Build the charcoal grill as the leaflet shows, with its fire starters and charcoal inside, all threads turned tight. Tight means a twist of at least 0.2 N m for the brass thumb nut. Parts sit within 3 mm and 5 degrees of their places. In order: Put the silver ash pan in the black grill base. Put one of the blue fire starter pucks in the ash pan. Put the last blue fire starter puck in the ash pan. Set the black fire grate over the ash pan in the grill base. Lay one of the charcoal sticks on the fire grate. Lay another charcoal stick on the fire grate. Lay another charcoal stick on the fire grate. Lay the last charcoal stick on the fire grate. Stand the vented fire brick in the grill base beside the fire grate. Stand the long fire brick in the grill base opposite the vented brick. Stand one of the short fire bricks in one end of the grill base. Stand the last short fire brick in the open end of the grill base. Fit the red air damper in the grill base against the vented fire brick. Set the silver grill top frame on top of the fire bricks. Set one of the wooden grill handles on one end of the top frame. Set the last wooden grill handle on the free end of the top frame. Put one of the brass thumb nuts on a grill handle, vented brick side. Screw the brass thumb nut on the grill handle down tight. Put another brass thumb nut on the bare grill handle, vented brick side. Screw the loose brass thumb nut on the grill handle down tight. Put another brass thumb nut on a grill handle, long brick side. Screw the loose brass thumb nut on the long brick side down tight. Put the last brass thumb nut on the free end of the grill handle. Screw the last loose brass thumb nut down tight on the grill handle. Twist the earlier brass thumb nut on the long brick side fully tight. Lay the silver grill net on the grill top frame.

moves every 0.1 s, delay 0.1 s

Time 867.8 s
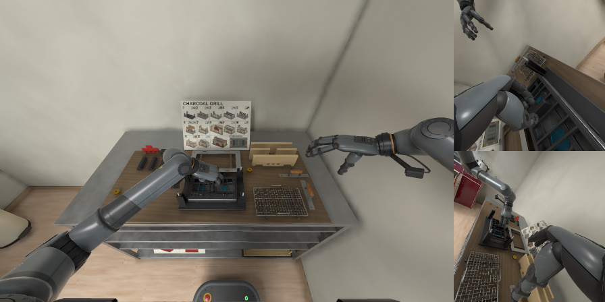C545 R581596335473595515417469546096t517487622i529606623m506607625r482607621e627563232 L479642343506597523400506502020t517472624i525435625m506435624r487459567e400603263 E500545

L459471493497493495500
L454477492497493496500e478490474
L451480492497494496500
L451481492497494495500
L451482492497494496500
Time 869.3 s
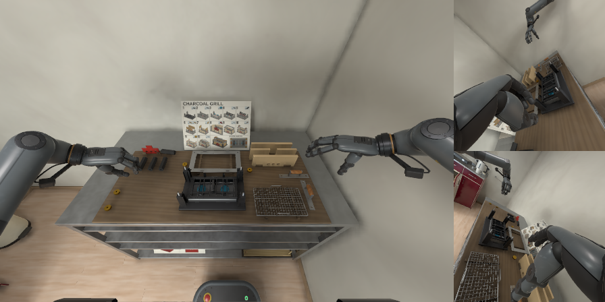C545 R581596335473595515417469546096t517487622i529606623m506607625r482607621e627564232 L405609329525596515411529465020t517472624i525435625m506435624r487459567e380589231 E500545

L483519497497495497500
L495518499
L500508501499499500500
hold
hold
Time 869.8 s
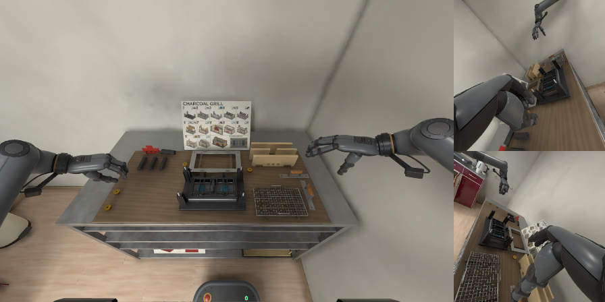C545 R581596335473595515417469546096t517487622i529606623m506607625r482607621e627563232 L398615327527595514414531459020t517472624i525435625m506435624r487459567e381591229 E500545

L500500499
B507500500
B522500500
B537500502
B545501506
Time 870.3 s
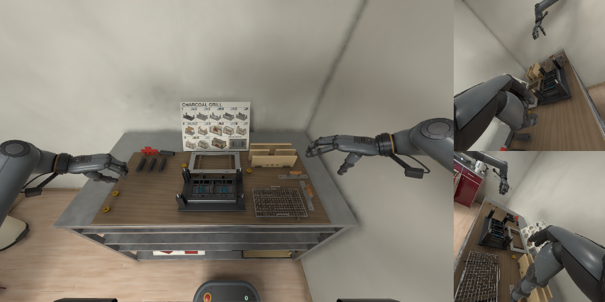C545 R581596336473595516417469546096t517487622i529606623m506607625r482607621e627564237 L398615328527595515414531459020t517472624i525435625m506435624r487459567e381591235 E500545

B543501507
B531501506
B514501504
hold
hold
